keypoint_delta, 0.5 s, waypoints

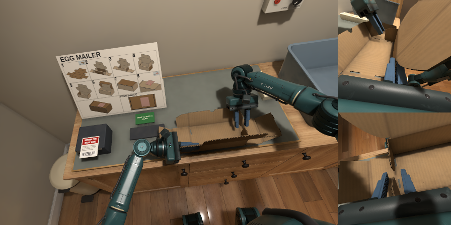R 247 658 340, 7 79 -62, -99 0 -11, 30. L 50 647 243, 96 26 10, 11 -1 -99, 3. Base. Camera 718, -7 85 53, 100 8 0

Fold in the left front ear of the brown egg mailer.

R502519488499501500499501500 L500501500501500496500500505 B500500500
